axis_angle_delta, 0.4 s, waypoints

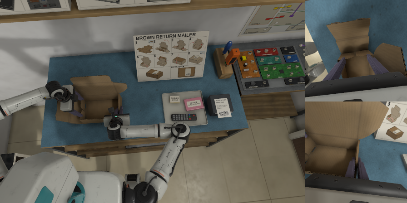R 494 -94 53, 69 3 -73, 4 -100 0, 10. L 500 124 85, 2 -11 -99, 100 4 2, 86. Base. Camera 122 -264 1141, 35 -2 -94, -3 -100 1

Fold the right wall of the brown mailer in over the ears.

right position: 0.3 -0.2 -0.3; gripper: 2.5
left position: 0.1 0.1 -1.3; rotation: 0.37 0.07 0.93 0.2; gripper: 8.6
